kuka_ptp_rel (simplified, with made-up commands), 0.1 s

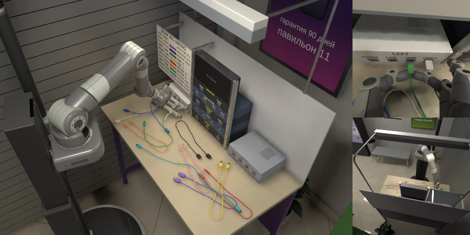R joints -31 71 18 89 67 -49 61, 652 419 46, 71 9 -70, 17 -98 4, 8, tips 0 -18 159, 30 97 175, 0 14 161, -30 97 175. Torso joints 954. Camera 146 -994 1338, 25 68 -69, 94 -35 0

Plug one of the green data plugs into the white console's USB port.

PTP_REL {A1 -0.01, A2 0.12, A3 -0.04, A4 -0.35, A5 0.13, A6 0.19, A7 -0.34}
GRIP(0.0)
SET_ring({ring_x 0.0, ring_y 1.0, ring_z 0.2})
